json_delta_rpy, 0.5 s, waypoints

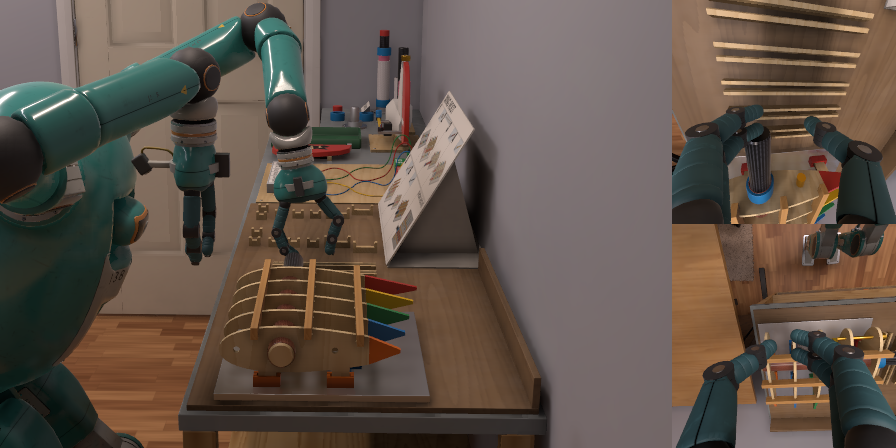R 315 -307 201, 0 0 -100, 0 100 0, 15, tips 0 -17 146, 12 15 147, -12 15 146. L 461 41 86, 17 -9 -98, 98 1 17, 45, tips 0 31 145, 12 -30 146, -12 -31 147. Base. Camera 504 -1585 628, 0 96 -29, 100 0 1

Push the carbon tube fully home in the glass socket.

{"right": {"position": {"x": 0.3, "y": -0.1, "z": -0.4}, "rotation": {"roll": 0.4, "pitch": 0.1, "yaw": 0.0}, "grip": 0.11, "thumb": {"thumb_x": 0.0, "thumb_y": 0.1, "thumb_z": -0.4}, "index": {"index_x": 0.0, "index_y": 0.1, "index_z": 0.0}, "middle": {"middle_x": 0.0, "middle_y": -0.8, "middle_z": -0.1}}, "left": {"position": {"x": -0.9, "y": -18.9, "z": -0.3}, "rotation": {"roll": -0.1, "pitch": 0.0, "yaw": 0.0}, "thumb": {"thumb_x": 0.0, "thumb_y": -0.3, "thumb_z": 0.0}, "index": {"index_x": 0.0, "index_y": -0.1, "index_z": -0.1}, "middle": {"middle_x": 0.0, "middle_y": -0.1, "middle_z": -0.1}}, "base": {"forward": 0.2, "left": -0.6, "turn_left": 0.0}}
